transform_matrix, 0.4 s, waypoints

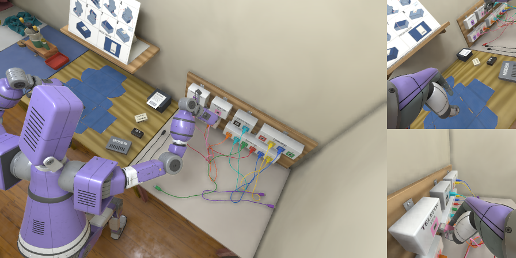R 593 -576 234, 53 -23 -82, -40 -91 0, 4, tips 16 33 124, 16 59 125, 7 45 63, -10 44 56. L 459 220 264, 0 -1 -100, -82 57 -1, 15, tips 15 -25 124, 15 -68 125, 6 -43 75, -10 -40 67. Base. Camera -119 -518 1251, 51 3 -86, 22 -97 10
right matrix: 0.747 -0.405 0.527 0.593 -0.332 -0.914 -0.232 -0.576 0.576 -0.002 -0.818 0.234; gripper: 0.004; thumb: 0.016 0.033 0.124; index: 0.016 0.059 0.125; middle: 0.007 0.045 0.063; ring: -0.010 0.044 0.056
left matrix: -0.573 -0.819 0.001 0.459 -0.819 0.573 -0.008 0.220 0.006 -0.005 -1.000 0.264; gripper: 0.015; thumb: 0.015 -0.025 0.124; index: 0.015 -0.068 0.125; middle: 0.006 -0.043 0.075; ring: -0.010 -0.040 0.067
base: 0.000 0.000 0.000

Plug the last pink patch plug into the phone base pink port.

right matrix: 0.746 -0.416 0.521 0.571 -0.342 -0.909 -0.236 -0.600 0.571 -0.002 -0.821 0.234; gripper: 0.000; thumb: 0.017 0.045 0.121; index: 0.018 0.047 0.121; middle: 0.007 0.046 0.063; ring: -0.010 0.043 0.056
left matrix: -0.573 -0.820 0.001 0.459 -0.819 0.573 -0.007 0.220 0.005 -0.005 -1.000 0.264; gripper: 0.016; thumb: 0.015 -0.025 0.125; index: 0.016 -0.068 0.126; middle: 0.006 -0.043 0.074
base: 0.015 0.017 0.010
